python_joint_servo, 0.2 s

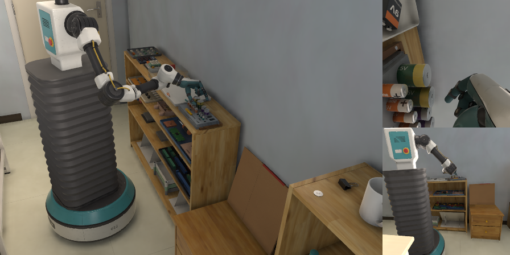R joints -10 43 103 -19 -61 22, 411 -563 953, 0 -74 -67, 98 -15 16, 40, tips 15 8 124, 15 83 126, 6 43 74, -10 40 66, -21 39 59. Torso joints 405. Base. Camera -681 -1735 1723, 57 65 -50, 76 -65 3
arm.servo_j([-0.171, 0.743, 1.797, -0.333, -1.066, 0.381])
arm.gripper.move(0.040)
arm.move_thumb(0.015, 0.008, 0.124)
arm.move_index(0.015, 0.083, 0.126)
arm.move_middle(0.006, 0.043, 0.074)
arm.move_ring(-0.010, 0.040, 0.066)
arm.move_little(-0.021, 0.039, 0.059)
torso.move(0.405)
base.move(0.000, 0.000, 0.000)

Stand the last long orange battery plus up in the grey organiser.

arm.servo_j([-0.224, 0.743, 1.996, -0.142, -1.099, 0.265])
arm.gripper.move(0.038)
arm.move_thumb(0.015, 0.010, 0.124)
arm.move_middle(0.006, 0.044, 0.073)
arm.move_ring(-0.010, 0.041, 0.065)
